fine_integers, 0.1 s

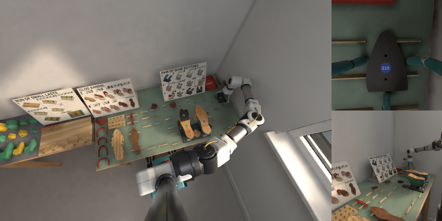R 466 -720 815, 3 -8 -100, -55 -84 5, 86, tips 0 -50 200, 43 25 200, -43 25 200. Base. Camera 53 -31 1879, 39 -11 -91, -29 -96 -1
46626,-71981,81512,29468,-8746,707,8635,0,-5008,19973,4276,2478,19963,-4262,2462,19956,0,0,0

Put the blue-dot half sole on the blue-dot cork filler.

46628,-71984,81512,29469,-8743,706,8910,0,-5135,19972,4438,2552,19960,-4401,2552,19953,2,-13,0
